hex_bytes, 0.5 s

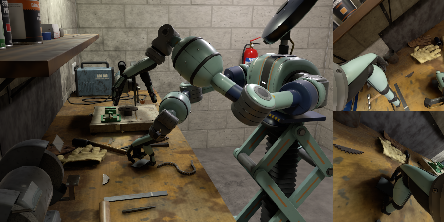R -100 522 1144, -2 100 0, -90 -2 44, 33, tips 15 15 108, 15 80 109, 6 44 74, -10 40 66. L -97 226 978, 0 100 0, 99 0 15, 96, tips 15 12 123, 21 -106 124, 4 -106 125, -13 -107 122. Camera 1380, 0 26 97, 100 0 0

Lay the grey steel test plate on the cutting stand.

8048067F2800800800BD180584B7DB80D7B87E0800800800800800800800800800800800800000800800800800800800800800800800800800
